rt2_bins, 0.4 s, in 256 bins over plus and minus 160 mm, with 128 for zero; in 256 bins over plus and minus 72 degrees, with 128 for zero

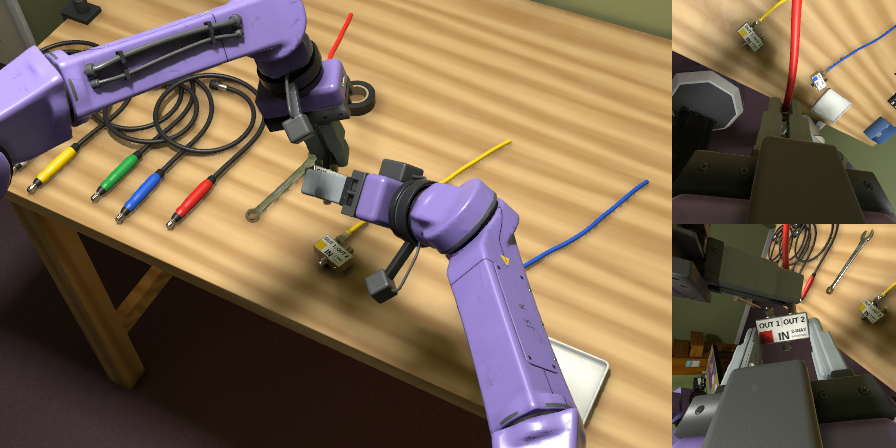R 574 47 1053, 3 91 -41, 61 -34 -71, 54. L 615 80 1057, 14 -20 -97, 55 -80 24, 11. Camera 92 -438 1865, 43 44 -79, 63 -77 -8

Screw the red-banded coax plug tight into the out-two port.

0 128 128 128 128 128 128 135 128 128 127 96 98 117 235
